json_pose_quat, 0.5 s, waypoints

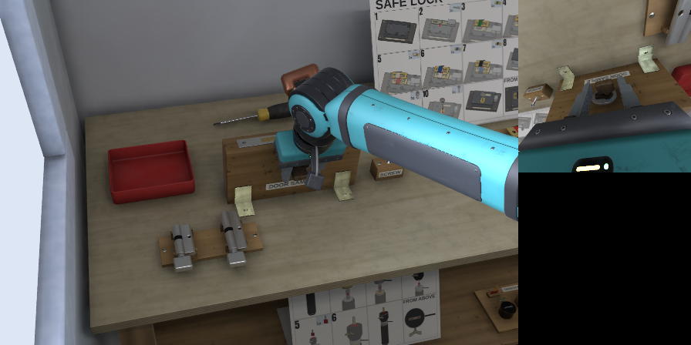R 628 -231 91, 23 -25 -94, 72 70 -1, 46. Base. Camera 307 473 800, 37 -64 -68, -86 -52 2
{"arm": {"position": [0.628, -0.231, 0.091], "rotation": [0.158, 0.384, 0.907, -0.070], "gripper": 0.046}, "base": [0.000, 0.000, 0.000]}

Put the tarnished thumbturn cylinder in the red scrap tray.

{"arm": {"rotation": [0.159, 0.381, 0.908, -0.070], "gripper": 0.020}}
